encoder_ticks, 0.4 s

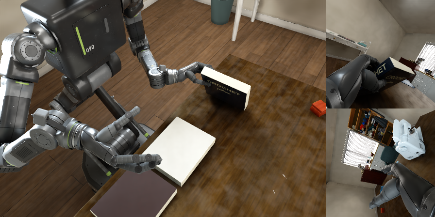R joints 21 46 2 125 -130 44 -63, 513 -241 436, 52 84 15, 84 -47 -28, 96, tips 15 -12 123, 21 106 124, 4 106 125, -13 107 122, -28 104 102. L joints -12 16 -29 119 -84 -73 146, 406 249 168, 97 10 -22, 1 -92 -39, 28, tips 14 -27 124, 21 -69 125, 5 -71 125, -12 -72 122, -27 -87 110. Torso joints 294. Camera 758 -452 887, -43 49 -76, 79 62 -5
2282,2568,2066,3469,570,2552,1337,96,15,-12,123,21,106,124,4,106,125,-13,107,122,-28,104,102,1916,2231,1713,3401,1094,1219,3704,28,14,-27,124,21,-69,125,5,-71,125,-12,-72,122,-27,-87,110,294

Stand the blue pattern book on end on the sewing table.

2281,2568,2066,3469,571,2551,1336,96,15,-12,123,21,106,124,4,106,125,-13,107,122,-28,104,102,2028,2221,1831,3385,1378,1277,3690,13,23,-69,103,20,-47,118,5,-59,122,-13,-65,120,-28,-88,110,294
